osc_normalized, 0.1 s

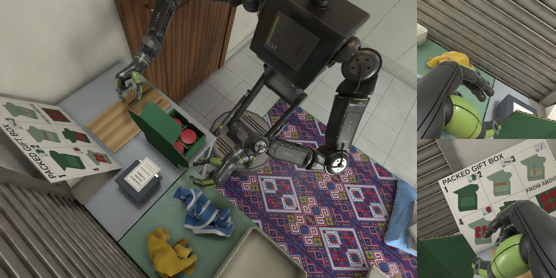R 585 -302 200, 49 74 -46, 87 -48 15, 20, tips 15 23 124, 15 72 125, 7 44 75, -10 40 66, -21 39 60. L 592 60 187, 57 -71 -42, -78 -62 0, 34, tips 15 -22 125, 24 -71 126, 6 -71 126, -10 -41 66, -22 -39 60. Base. Camera 732 170 872, -34 -22 -91, -71 69 10

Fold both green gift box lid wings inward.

[0.054, -0.006, -0.021, 0.061, 0.063, 0.004, 0.58, 0.000, 0.000, 0.000, 0.000, 0.000, 0.000, 0.000, 0.000, 0.000, 0.000, 0.000, 0.000, 0.000, 0.000, 0.000, 0.000, 0.000, 0.000, 0.000, 0.000, 0.000, 0.30, 0.000, 0.000, 0.000, 0.000, 0.000, 0.000, 0.000, 0.000, 0.000, 0.000, 0.000, 0.000, 0.000, 0.000, 0.000, 0.000, 0.000, 0.000]
